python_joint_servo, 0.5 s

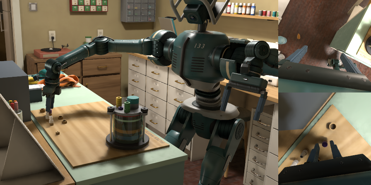R joints 91 57 -107 65 -90 72 -123, 543 -489 48, 8 -12 -99, -75 -66 2, 35. L joints 130 97 -108 127 -91 92 -150, 359 407 220, 34 0 -94, 0 -100 0, 110. Torso joints 354. Base. Camera 1332 928 575, -67 -69 -27, -72 70 2
right.servo_j([1.586, 0.992, -1.868, 1.126, -1.572, 1.260, -2.138])
right.gripper.move(0.035)
left.servo_j([2.264, 1.698, -1.890, 2.211, -1.591, 1.612, -2.626])
left.gripper.move(0.110)
torso.move(0.354)
base.move(0.000, 0.000, 0.000)

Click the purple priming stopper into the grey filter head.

right.servo_j([1.569, 0.991, -1.869, 1.124, -1.574, 1.241, -2.136])
